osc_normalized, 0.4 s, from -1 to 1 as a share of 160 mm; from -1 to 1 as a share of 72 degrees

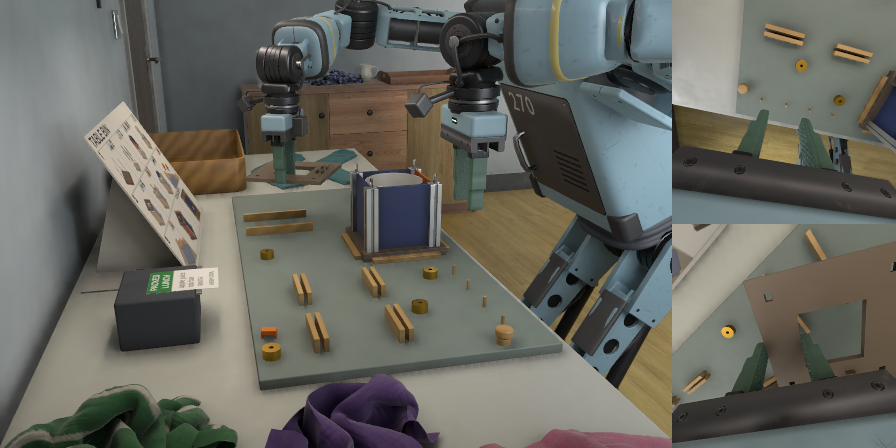R 578 -92 143, 0 1 -100, -45 -89 -1, 42. L 368 314 197, 0 0 -100, 1 -100 0, 38. Base. Camera 705 1114 449, -17 -93 -32, -98 19 -2

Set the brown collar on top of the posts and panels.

[-0.128, 0.028, 0.357, -0.007, 0.002, -0.553, 0.45, 0.000, 0.000, 0.000, 0.000, 0.000, 0.000, 0.30, 0.000, 0.000, 0.000]
